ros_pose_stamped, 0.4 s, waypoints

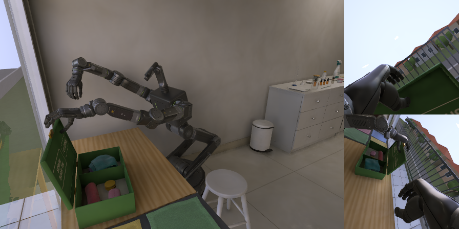R 695 -133 1074, 0 0 -100, 68 74 0, 28, tips 15 26 124, 21 68 126, 4 68 125, -13 69 122, -28 71 109. L 891 227 1036, 65 -14 -74, -73 15 -67, 50, tips 15 -15 124, 21 -79 126, 4 -80 125, -13 -80 122, -27 -82 109. Base. Camera 978 1249 1419, -56 -75 -35, -80 60 -1
right_pose: {position: {x: 0.6947, y: -0.1328, z: 1.0736}, orientation: {x: -0.363, y: -0.932, z: 0.000, w: 0.002}}
right_gripper: {position: 0.0276}
right_thumb: {thumb_x: 0.0148, thumb_y: 0.0256, thumb_z: 0.1241}
right_index: {index_x: 0.0209, index_y: 0.0681, index_z: 0.1256}
right_middle: {middle_x: 0.0042, middle_y: 0.0684, middle_z: 0.1255}
right_ring: {ring_x: -0.0126, ring_y: 0.0686, ring_z: 0.1216}
right_little: {little_x: -0.0279, little_y: 0.0707, little_z: 0.1090}
left_pose: {position: {x: 0.8914, y: 0.2268, z: 1.0364}, orientation: {x: -0.589, y: 0.724, z: -0.278, w: 0.225}}
left_gripper: {position: 0.0501}
left_thumb: {thumb_x: 0.0151, thumb_y: -0.0145, thumb_z: 0.1244}
left_index: {index_x: 0.0211, index_y: -0.0793, index_z: 0.1255}
left_middle: {middle_x: 0.0038, middle_y: -0.0799, middle_z: 0.1250}
left_ring: {ring_x: -0.0126, ring_y: -0.0803, ring_z: 0.1216}
left_little: {little_x: -0.0275, little_y: -0.0816, little_z: 0.1094}
base: {forward: 0.0000, left: 0.0000, turn_left: 0.000}

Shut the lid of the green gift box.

right_pose: {position: {x: 0.6944, y: -0.1328, z: 1.0739}, orientation: {x: -0.363, y: -0.932, z: 0.000, w: 0.001}}
right_gripper: {position: 0.0279}
right_thumb: {thumb_x: 0.0149, thumb_y: 0.0253, thumb_z: 0.1242}
right_index: {index_x: 0.0209, index_y: 0.0680, index_z: 0.1256}
right_ring: {ring_x: -0.0126, ring_y: 0.0690, ring_z: 0.1216}
right_little: {little_x: -0.0278, little_y: 0.0708, little_z: 0.1090}
left_pose: {position: {x: 0.8972, y: 0.2253, z: 1.0360}, orientation: {x: -0.588, y: 0.724, z: -0.279, w: 0.227}}
left_gripper: {position: 0.0499}
left_thumb: {thumb_x: 0.0151, thumb_y: -0.0149, thumb_z: 0.1243}
left_index: {index_x: 0.0211, index_y: -0.0786, index_z: 0.1255}
left_middle: {middle_x: 0.0037, middle_y: -0.0804, middle_z: 0.1249}
left_ring: {ring_x: -0.0126, ring_y: -0.0808, ring_z: 0.1216}
left_little: {little_x: -0.0275, little_y: -0.0815, little_z: 0.1095}
base: {forward: 0.0001, left: 0.0000, turn_left: 0.000}
